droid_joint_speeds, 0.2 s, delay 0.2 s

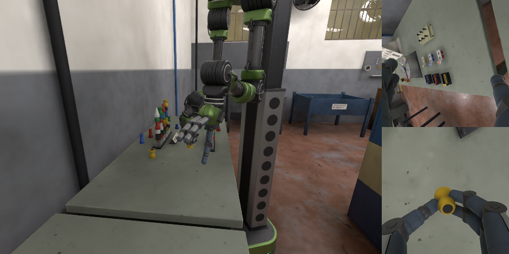R joints -55 0 88 -32 -91 -82, 325 65 81, -10 10 -99, -74 66 14, 11, tips 0 -16 144, 12 13 146, -12 12 146. L joints 43 -6 117 0 -105 0, 406 524 241, 52 49 -70, -52 -47 -71, 126, tips 0 75 145, 12 -74 147, -12 -74 147. Torso joints 800. Base. Camera 524 1011 462, -20 -93 -29, -98 21 0

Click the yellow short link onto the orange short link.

[0.07, -0.65, 0.85, -0.01, -0.22, 0.00, 1.00, 0.000, 0.000, 0.000, 0.000, 0.000, 0.000, 0.000, 0.000, 0.000, 0.00, 0.01, -0.01, 0.00, 0.00, 0.00, 0.00, 0.000, 0.000, 0.000, 0.000, 0.000, 0.000, 0.000, 0.000, 0.000, 0.000, 0.000, 0.000, 0.00]
